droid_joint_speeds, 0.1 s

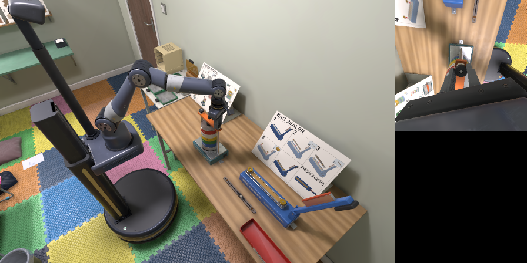R joints 37 48 51 0 81 31, 521 -348 292, 0 0 -100, -93 -37 0, 27. Torso joints 535. Base. Camera 47 -959 1051, 34 60 -72, 83 -55 -6

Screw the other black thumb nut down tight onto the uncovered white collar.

[0.00, -0.05, 0.09, 0.00, -0.11, 2.06, 0.84, 0.000, 0.000, 0.000, 0.00]
